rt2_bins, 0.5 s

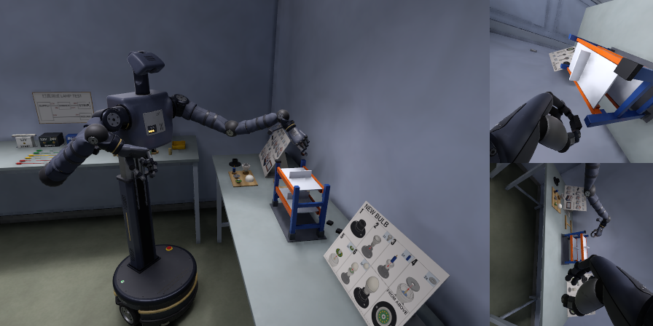R 469 -349 382, 58 1 -82, 3 100 3, 24, tips 15 28 124, 24 67 126, 6 66 126, -10 40 66, -21 39 60. L 774 417 316, 41 40 -82, -69 72 1, 10, tips 15 -30 124, 15 -66 125, 7 -44 63, -10 -43 56, -22 -42 51. Base. Camera 1306 -990 855, -50 78 -38, 84 55 3

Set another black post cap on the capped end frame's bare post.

0 128 128 128 128 128 128 192 128 128 128 128 128 128 128 128 128 128 128 128 128 128 128 130 127 119 128 128 128 255 128 128 128 128 128 128 128 128 128 128 128 128 128 128 128 128 128 128
